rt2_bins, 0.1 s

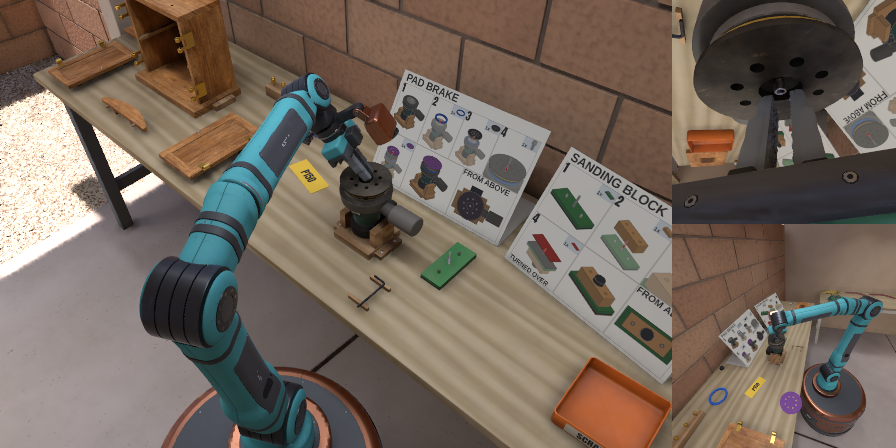R 503 33 212, 21 -52 -82, 93 37 0, 12. Base. Camera -327 -559 1084, 54 45 -71, 60 -80 -5

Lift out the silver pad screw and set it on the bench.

0 128 128 128 128 128 128 228 128 128 128
